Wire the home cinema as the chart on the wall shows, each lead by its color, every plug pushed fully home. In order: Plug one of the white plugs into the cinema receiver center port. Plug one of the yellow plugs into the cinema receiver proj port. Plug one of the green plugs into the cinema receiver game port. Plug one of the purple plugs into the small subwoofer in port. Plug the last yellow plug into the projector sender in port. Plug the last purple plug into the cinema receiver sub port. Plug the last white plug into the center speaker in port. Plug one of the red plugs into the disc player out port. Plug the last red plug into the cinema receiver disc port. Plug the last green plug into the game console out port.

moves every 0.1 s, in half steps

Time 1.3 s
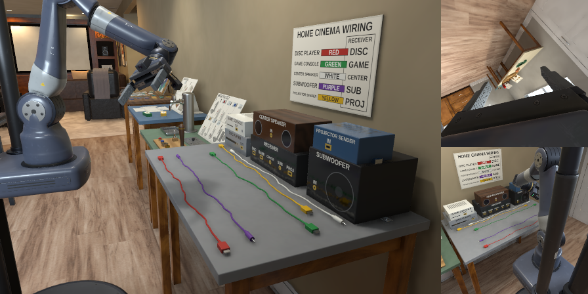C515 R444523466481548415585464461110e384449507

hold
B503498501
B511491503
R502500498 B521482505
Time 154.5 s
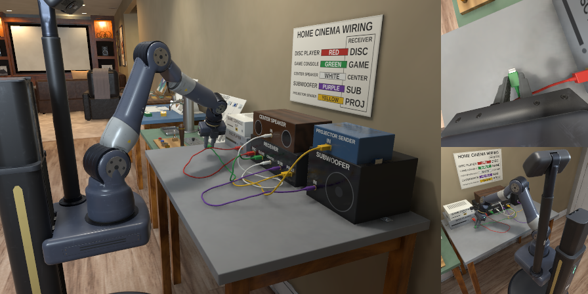C515 R486593597486588546595500530020e444498518

R511480509500536498500
R511482509500538500500
R513482510502538500500
R511482509502536500500
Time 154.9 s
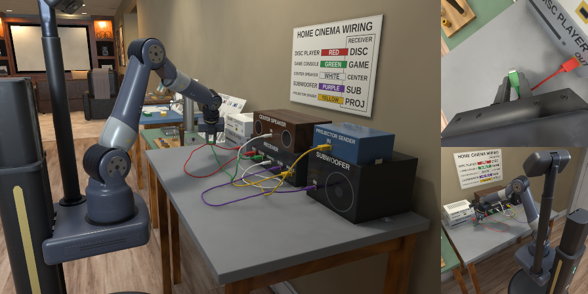C515 R488590599497588548600500506020e440495517

R511480511500536500500
R509480509500536500500
R507480509500536500500
R505478509500538498500
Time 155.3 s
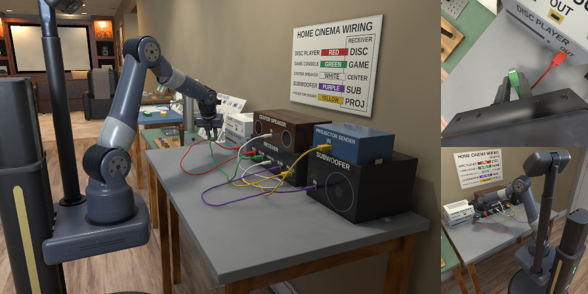C515 R490586602512588547597500475020e437494516

R503478508500538498500
R503478506500538500500
R505478507500538500500
R507478509500536500500
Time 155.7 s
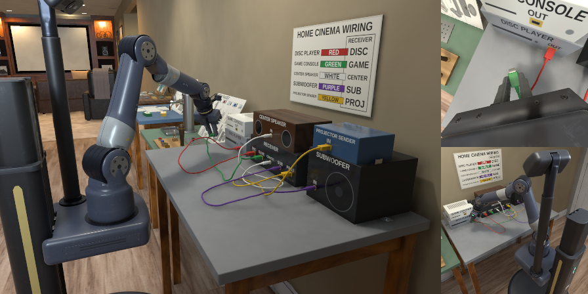C515 R491581604525588541586500449020e433493516

R509480509500538500500
R513484508500538500500
R515484510500538500500
R515486510500538500500
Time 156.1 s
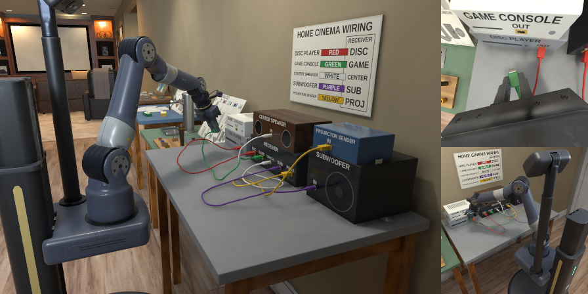C515 R494578606535588533569500427020e432494519

R515486510502536500500
R517486510502536500500
R519490508500536500500
R521494511500532500500
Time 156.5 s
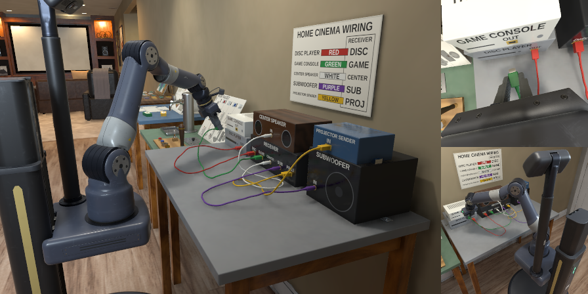C515 R498576609542588522547500412020e433497524

R523500513500524500500
R525506513500516500500
R523510511500510500500
R517510508
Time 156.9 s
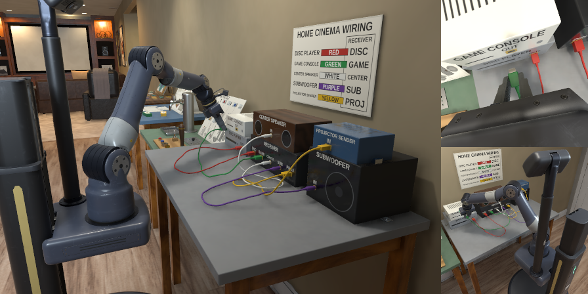C515 R503578612544588517537500407020e436501530

R512508503
R506502501
hold
hold
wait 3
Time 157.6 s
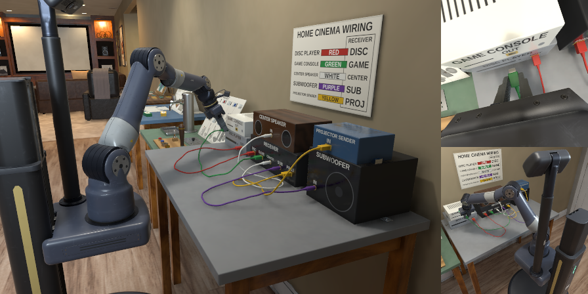C515 R504578613544588518537500407020e438502532

R508498497
R517498496
R527498497
R532498502
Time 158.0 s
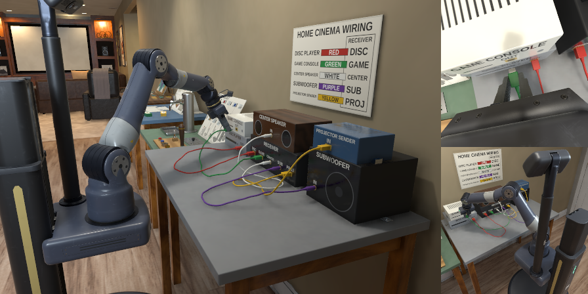C515 R508578613544588518537500407020e439503532

R530498504
R526498505500502498500
R521496507
R521496507502500498500
